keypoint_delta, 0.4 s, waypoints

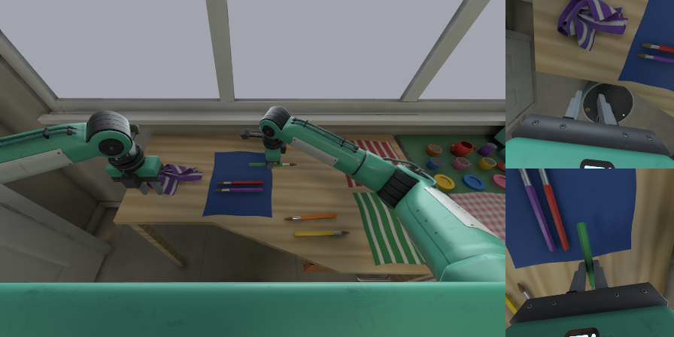R 66 586 479, 1 100 9, -1 -9 100, 15. L -282 485 300, 0 100 0, 100 0 0, 30. Base. Head 0 52. Camera 1396, 0 79 61, 100 0 0

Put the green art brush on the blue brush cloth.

R417502460499498490499502481 L500500500500500500500500500 B500500500
